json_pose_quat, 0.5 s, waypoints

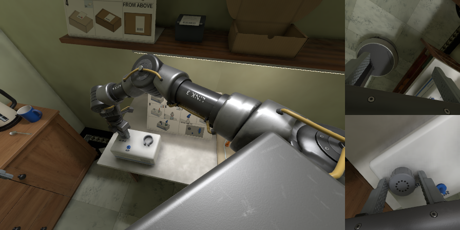R 587 -11 122, 0 -1 -100, -88 -48 0, 54. L 418 354 322, 0 -1 -100, 91 -43 0, 110. Base. Head -31 50. Camera 116 -39 749, 55 -33 -77, -51 -86 0
{"right": {"position": [0.587, -0.011, 0.122], "rotation": [0.002, 0.859, -0.512, 0.003], "gripper": 0.054}, "left": {"position": [0.418, 0.354, 0.322], "rotation": [0.002, 0.844, 0.536, -0.001], "gripper": 0.110}, "base": [0.000, 0.000, 0.000], "head": [-0.540, 0.874]}

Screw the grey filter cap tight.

{"right": {"rotation": [0.002, 0.860, -0.510, 0.003], "gripper": 0.033}, "left": {"position": [0.418, 0.354, 0.321]}}
